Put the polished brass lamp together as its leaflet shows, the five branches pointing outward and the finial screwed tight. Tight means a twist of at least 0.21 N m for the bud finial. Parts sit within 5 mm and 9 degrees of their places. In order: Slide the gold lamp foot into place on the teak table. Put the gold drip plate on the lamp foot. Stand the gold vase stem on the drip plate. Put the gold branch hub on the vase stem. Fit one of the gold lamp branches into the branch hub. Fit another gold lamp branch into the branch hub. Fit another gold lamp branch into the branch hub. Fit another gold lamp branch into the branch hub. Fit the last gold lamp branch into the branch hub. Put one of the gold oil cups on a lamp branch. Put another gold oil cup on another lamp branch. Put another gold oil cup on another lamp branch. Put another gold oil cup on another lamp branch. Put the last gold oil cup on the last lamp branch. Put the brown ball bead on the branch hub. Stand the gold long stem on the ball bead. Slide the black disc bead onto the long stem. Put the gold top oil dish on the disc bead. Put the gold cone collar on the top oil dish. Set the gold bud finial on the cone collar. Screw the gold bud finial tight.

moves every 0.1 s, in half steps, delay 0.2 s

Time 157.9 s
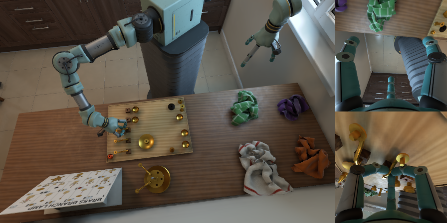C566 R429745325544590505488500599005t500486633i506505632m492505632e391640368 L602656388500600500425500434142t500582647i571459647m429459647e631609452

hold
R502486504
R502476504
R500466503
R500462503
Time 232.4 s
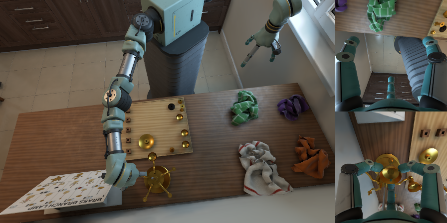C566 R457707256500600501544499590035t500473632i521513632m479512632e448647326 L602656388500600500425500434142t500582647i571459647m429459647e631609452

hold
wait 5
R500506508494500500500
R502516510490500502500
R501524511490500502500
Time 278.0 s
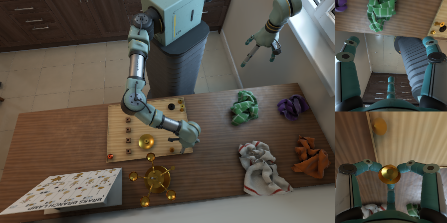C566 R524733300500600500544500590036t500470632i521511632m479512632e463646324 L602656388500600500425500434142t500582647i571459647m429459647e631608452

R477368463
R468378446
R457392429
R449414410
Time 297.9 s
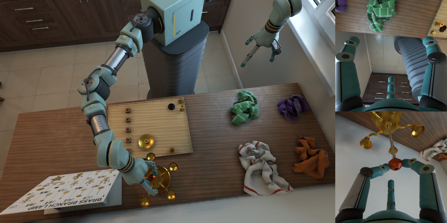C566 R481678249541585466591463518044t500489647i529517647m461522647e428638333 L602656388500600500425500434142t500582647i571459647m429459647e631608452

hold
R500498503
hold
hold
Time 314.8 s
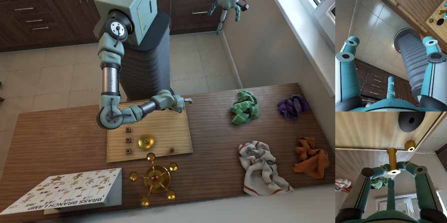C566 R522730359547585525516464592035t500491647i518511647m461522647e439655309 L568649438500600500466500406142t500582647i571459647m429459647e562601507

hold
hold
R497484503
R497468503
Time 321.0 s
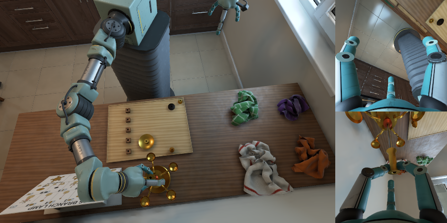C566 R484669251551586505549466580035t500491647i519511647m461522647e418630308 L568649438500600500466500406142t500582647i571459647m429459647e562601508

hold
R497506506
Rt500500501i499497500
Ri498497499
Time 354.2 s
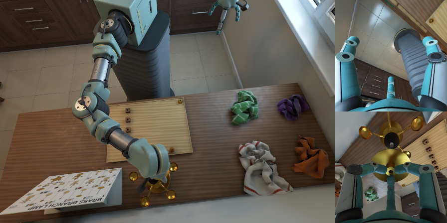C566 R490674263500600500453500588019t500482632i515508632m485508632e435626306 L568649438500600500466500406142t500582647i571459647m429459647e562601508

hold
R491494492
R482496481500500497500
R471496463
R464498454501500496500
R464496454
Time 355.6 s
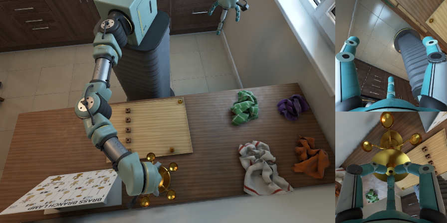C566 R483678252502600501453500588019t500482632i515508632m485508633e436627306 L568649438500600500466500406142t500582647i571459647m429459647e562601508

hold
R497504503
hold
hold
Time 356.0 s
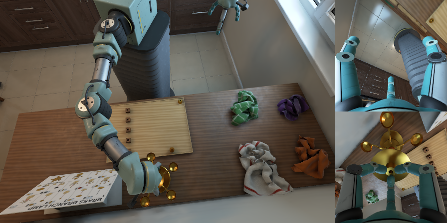C566 R483679252502600501452500588019t500481632i515508632m485508632e436627306 L568649438500600500466500406142t500582647i571459647m429459647e562601508

R497504503
R497500503
R497492503
R497490503
R497492503
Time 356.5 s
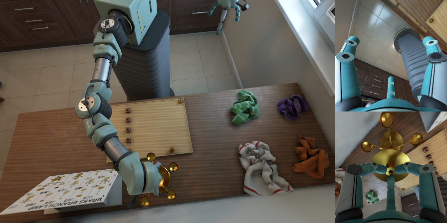C566 R483679252502600501452500588019t500481632i515508632m485508632e437627306 L568649438500600500466500406142t500582647i571459647m429459647e562601507

R499494504
hold
R500496506
hold
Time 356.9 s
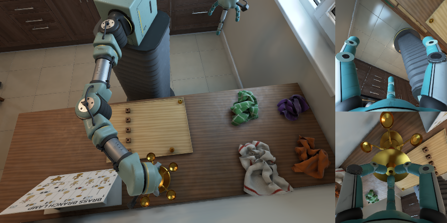C566 R483679252502600501452500588019t500482632i515508632m485508632e436627306 L568649438500600500466500406142t500582647i571459647m429459647e562601508

R497496506
hold
R496498504
hold
hold
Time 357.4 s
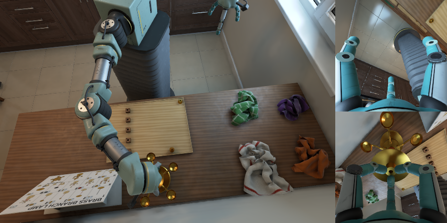C566 R483679252502600501452500588019t500482632i515508632m485508632e436627306 L568649438500600500466500406142t500582647i571459647m429459647e562601508

R497496503
Ri490494494m510493493
R500496503
hold
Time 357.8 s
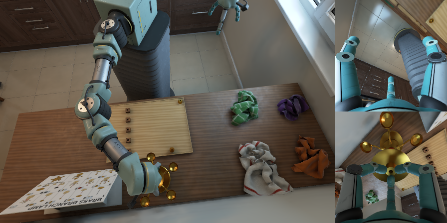C566 R483679252502600501453500588019t500482632i515508633m485508632e436627306 L568649438500600500466500406142t500582647i571459647m429459647e562601508

R502496504
R500498506
R499500504
R499500504
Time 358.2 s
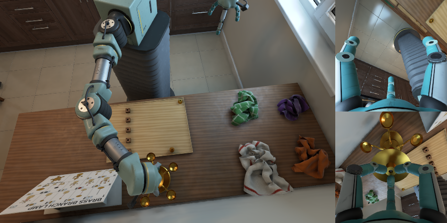C566 R483680252502600501453500588019t500481632i515508633m485508633e436627306 L568649438500600500466500406142t500582647i571459647m429459647e562601508

hold
hold
R499496504
hold
hold
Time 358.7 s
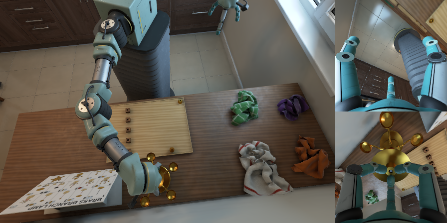C566 R483680252502600501452500588019t500481632i515508633m485508633e436628306 L568649438500600500466500406142t500582647i571459647m429459647e562601508

R499504504
R499512504
R499524504
R499528504
R499528504
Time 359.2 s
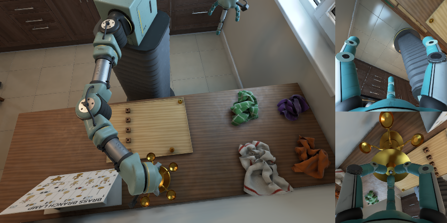C566 R483683252502600501452500588019t500481632i515508633m485508633e436628306 L568649438500600500466500406142t500582647i571459647m429459647e562601508

R499522504
R499516504
R499510504
R499506504
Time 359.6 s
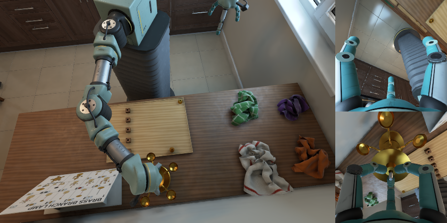C566 R483687252502600501452500588019t500481632i515508633m485508633e436630306 L568649438500600500466500406142t500582647i571459647m429459647e562601508

hold
hold
hold
hold
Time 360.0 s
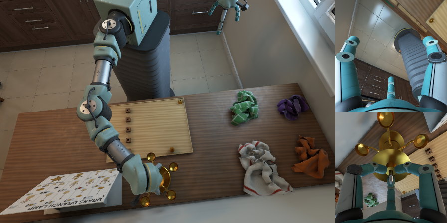C566 R483689252502600501452500588019t500481632i515508633m485508633e435631306 L568649438500600500466500406142t500582647i571459647m429459647e562601508

hold
hold
R497494506
hold
Ri490494493m509492493
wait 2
R499496504t500504498i495497497m505496497
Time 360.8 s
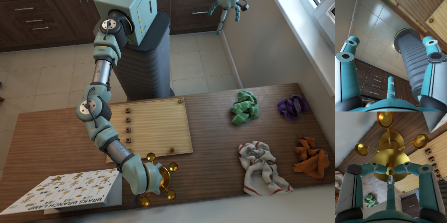C566 R483689252502600501452500588019t500481632i515508633m485508633e435631306 L568649438500600500466500406142t500582647i571459647m429459647e562601508

Rt500501500i500501500m501500500
Rt500499500i501501500m499501500
Rt500497500i503502500m497502500
Rt500495500i504502500m496503500
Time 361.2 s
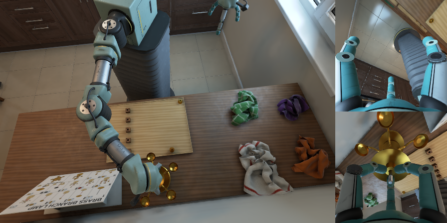C566 R483689252502600501452500588019t500481632i515508633m485508633e435631306 L568649438500600500466500406142t500582647i571459647m429459647e562601508

R497496503t500490500i510506500m491506500
Rm491506500
Rm494504500
hold
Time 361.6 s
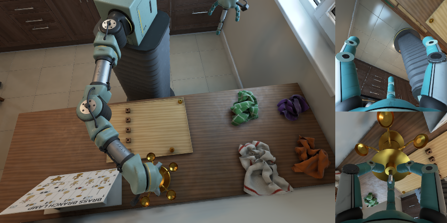C566 R483689252502600501452500588038t500472632i523513633m477513633e435631306 L568649438500600500466500406142t500582647i571459647m429459647e562601508

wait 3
R499490504
R499478504
R499464504
R499450504
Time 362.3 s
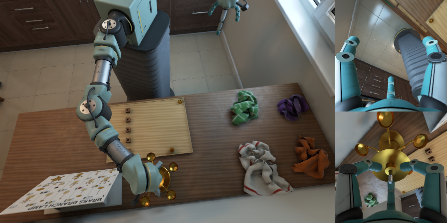C566 R483688252502600501453500588043t500470632i526515633m475515633e435630306 L568649438500600500466500406142t500582647i571459647m429459647e562601508

R499438510
R502426521
R511440548
R522476582
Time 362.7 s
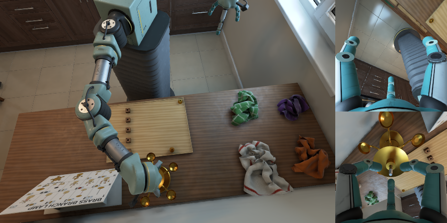C566 R483681253502600501452500588043t500470632i526515633m475515633e435628306 L568649438500600500466500406142t500582647i571459647m429459647e562601508

R531516612
R533542630500498500500
R536550636
R538552640
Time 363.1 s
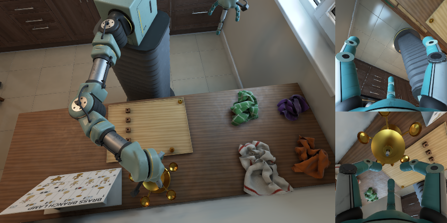C566 R487678265502600500452501588043t500470632i526515633m475515633e428629307 L568649438500600500466500406142t500582647i571459647m429459647e562601508

R538554640
R538554640503498500500
R538554640
R539554638
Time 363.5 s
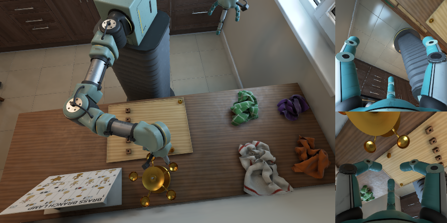C566 R493687287501600500452501588043t500470632i526515633m475515633e424631307 L568649438500600500466500406142t500582647i571459647m429459647e562601508

R537554638501498501500e541514494
R538554637e552512493
R538554637500498500500
R538554637
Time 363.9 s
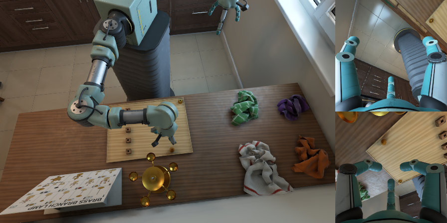C566 R499696309501600500451500587043t500470632i526515633m475515633e429633307 L568649438500600500466500406142t500582647i571459647m429459647e562601508

R537554638
R537554638500498500500
R538552637
R538552637
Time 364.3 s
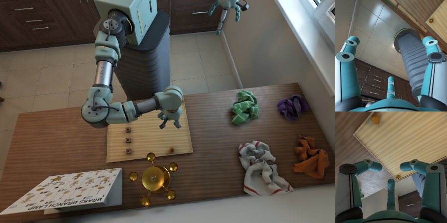C566 R506705330501600500450501587043t500470632i526515633m475515633e442637306 L568649438500600500466500406142t500582647i571459647m429459647e562601508

R538554637501498499500
R538554637
R535558631501498501500
R533566622
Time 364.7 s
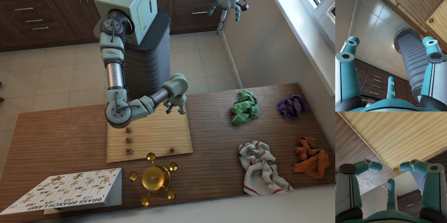C566 R512714352501600500449501586043t500470632i526515633m475515633e460646310 L568649438500600500466500406142t500582647i571459647m429459647e562601507

R528578601500498500500e592562551
R519588577e563564546
R512592549
R504588528
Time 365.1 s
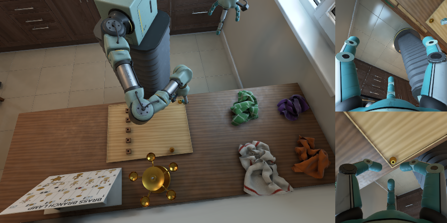C566 R518726371500600500448500585043t500470632i526515633m475515633e475656318 L568649438500600500466500406142t500582647i571459647m429459647e562601507

R501576514
R497558506
R500538503
R499520501
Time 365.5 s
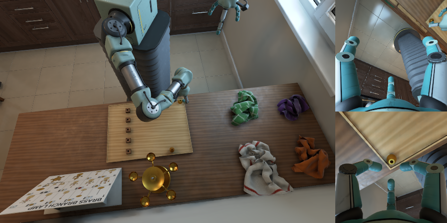C566 R519740375500600500448500585043t500470632i526515633m475515633e477665322 L568649438500600500466500406142t500582647i571459647m429459647e563601508

hold
hold
hold
hold
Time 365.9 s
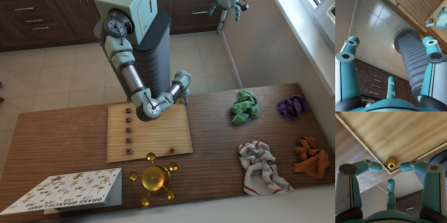C566 R519744376500600500448500585043t500470632i526515633m475515633e477667322 L568649438500600500466500406142t500582647i571459647m429459647e563601508

hold
hold
R499498499
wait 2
R497496500
hold
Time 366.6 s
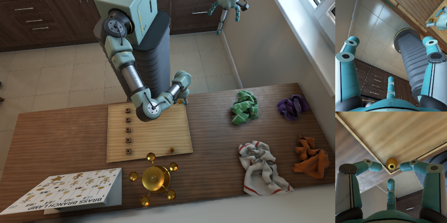C566 R519744375500600500448500585043t500470632i526515633m475515633e477666322 L568649438500600500466500406142t500582647i571459647m429459647e563601508

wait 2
R499498501e511488499
Re521474498
Re532456497
Re538448500
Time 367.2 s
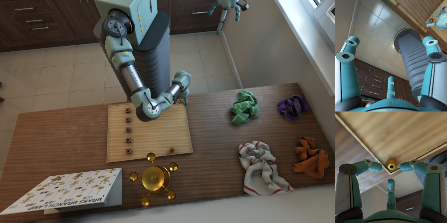C566 R519744375501600500448500585043t500470632i526515633m475515633e477665322 L568649438500600500466500406142t500582647i571459647m429459647e562601508

Re541444502
Re543442504
Re544442508
Re544442511
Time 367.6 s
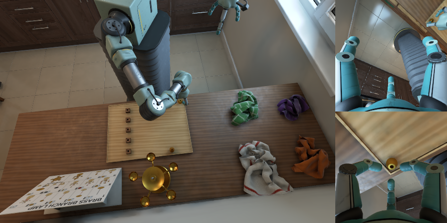C566 R519744375501600500448500585043t500470632i526515633m475515633e483656322 L568649438500600500466500406142t500582647i571459647m429459647e562601508

Re539450511
hold
hold
hold
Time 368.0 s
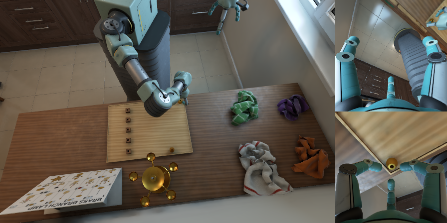C566 R519744375501600500448500585043t500470632i526515633m475515633e489648323 L568649438500600500466500406142t500582647i571459647m429459647e562601508

hold
R497498500t500498500i499500499m501499499
R496506499503500500500t500502500i497499499m502499499
R494516497506500497500t500503500i498499500m502499500
R494526497507500498500
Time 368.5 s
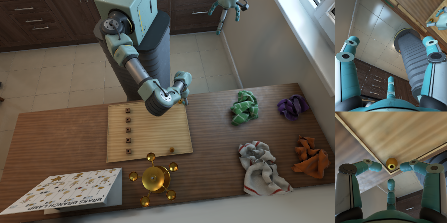C566 R519744375500600500448500585042t500469632i525514632m475514632e489648323 L568649438500600500466500406142t500582647i571459647m429459647e562601508

R496530499i499499500m501499500
R499528499t500503499i496497498m504498498
R497524500t500501500i499500500m501500500
R499518501i501501500m499501500
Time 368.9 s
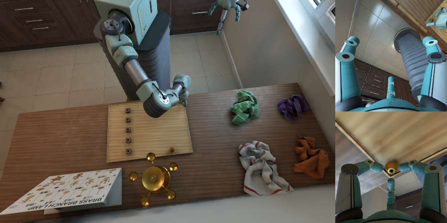C566 R518749375501600503448498585037t500473632i523513632m477513632e487651323 L568649438500600500466500406142t500582647i571459647m429459647e562601508

R499512501m498501501
R499508501
hold
hold
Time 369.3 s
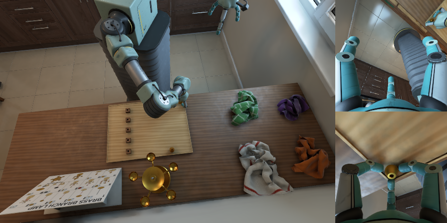C566 R519752374501600503448498585038t500474632i523514632m477513632e487653323 L568649438500600500466500406142t500582647i571459647m429459647e562601508

hold
Rt500505500i497498500m503498500
Ri496498500m504498500
Rt500505500i496498500m504498500
Rt500503500i496498500m504498500
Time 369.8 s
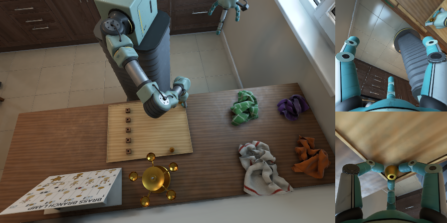C566 R519752374501600503448498585032t500477632i522513632m479512633e487654323 L568649438500600500466500406142t500582647i571459647m429459647e562601508

Ri496498500m500499500
Rt500502500i501500500m499500500
Rt500503500i501500500
Rt500504500
Rt500500499i497498499m503498498
Rt500501498i494497497m506497497
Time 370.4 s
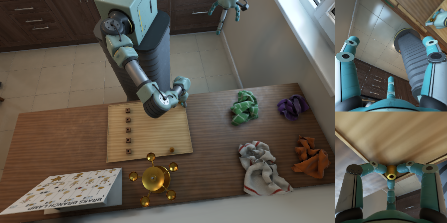C566 R519752374501600503448498585028t500482633i520511633m479512633e487654323 L568649438500600500466500406142t500582647i571459647m429459647e562601508

hold
hold
R497484503i496498498
R499470501
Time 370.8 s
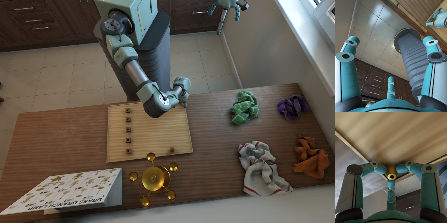C566 R519752374501600503448498585025t500481632i519510632m480511632e487654323 L568649438500600500466500406142t500582647i571459647m429459647e562601508

R499450501e502464491
R499438501e501458490
R496420499e498446487
R495404493m504497498e489432479
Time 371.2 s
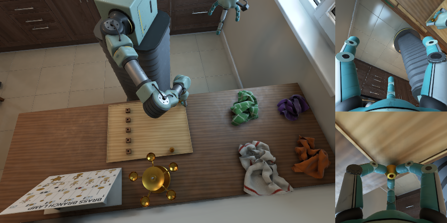C566 R519746374501600503448498585025t500481632i518510632m481511632e487649322 L568649438500600500466500406142t500582647i571459647m429459647e562601508

R490392472
R482388446
R473396416500502500500
R468408395500502500500
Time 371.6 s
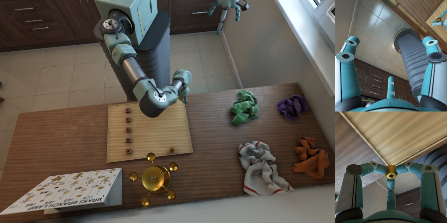C566 R518730371501600503448498585025t500481632i518510632m481510632e482638317 L569649438500600500466500406142t500582647i571459647m429459647e562601508

R463420380499502501500e383436456
R463426374499502501500
R463426374
R464426376499502501500e381480479
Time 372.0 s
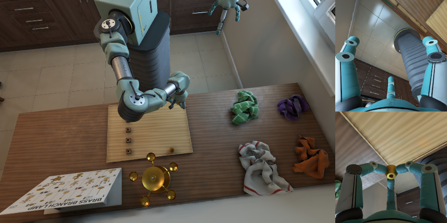C566 R512717352502600503449498586025t500481632i518510632m481510632e463627309 L568649438500600500466500406142t500582647i571459647m429459647e562601508

R463426377499502501500
R463426377
R463426377499502501500
R464426376
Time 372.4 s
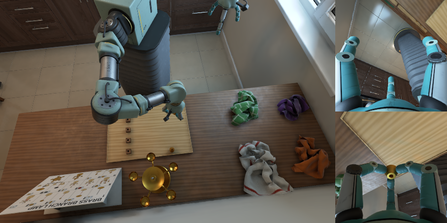C566 R507705332501600503450498587025t500481632i518510632m481510632e443624306 L568649438500600500466500406142t500582647i571459647m429459647e563601508

R464426376
R463424374497502500500
R461424376496502502500
R461424376
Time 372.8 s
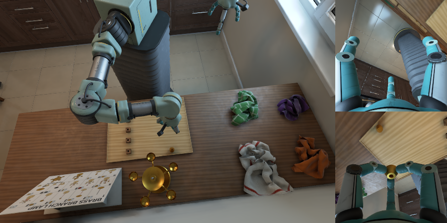C566 R501694311501600503451498587025t500481632i518510632m481510632e431624307 L568649438500600500466500406142t500582647i571459647m429459647e563601508

R463424377
R464426376
R464430376499502501500
R464438376
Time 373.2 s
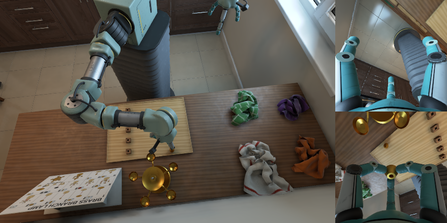C566 R495682290501600502451499587025t500481632i518510632m481510632e426623307 L568649438500600500466500406142t500582647i571459647m429459647e563601508

R464452379496502502500
R465470384496502502500
R467486397
R472498412
